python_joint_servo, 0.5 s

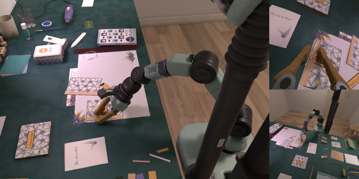R joints -62 30 94 52 28 -77, 197 435 19, -5 68 -73, 99 13 4, 20. Torso joints 486. Camera -375 371 695, 71 -8 -70, -12 -99 -1
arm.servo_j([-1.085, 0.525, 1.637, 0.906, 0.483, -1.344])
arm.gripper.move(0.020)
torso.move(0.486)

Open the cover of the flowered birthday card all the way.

arm.servo_j([-1.206, 0.467, 1.682, 0.461, 0.322, -1.005])
arm.gripper.move(0.017)
